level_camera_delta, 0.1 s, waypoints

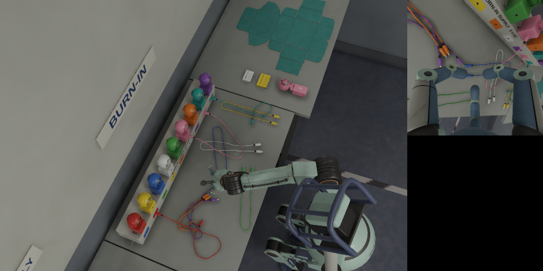R -22 1708 703, -31 84 45, 41 -31 86, 32, tips 0 -24 133, 20 12 133, -21 12 132. Base. Camera 1868, -4 88 47, 100 4 0

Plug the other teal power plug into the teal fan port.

R530520560493525494499t500500500i500500500m500500500 B500500500
